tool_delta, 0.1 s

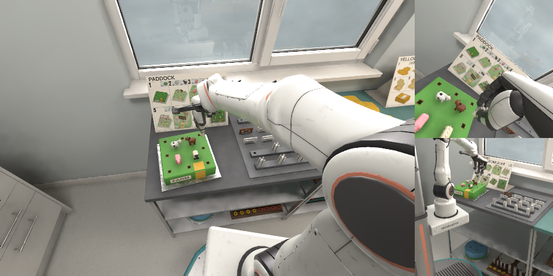R -27 543 533, 1 100 1, -21 0 98, 11, tips 21 50 176, 33 80 178, 9 84 178, -14 60 80, -31 60 72. Base. Camera 744, 0 76 65, 100 0 0

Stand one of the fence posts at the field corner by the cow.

R551515486501501498489t500508498i500498499m500494498r500500500l501499501 B500500500
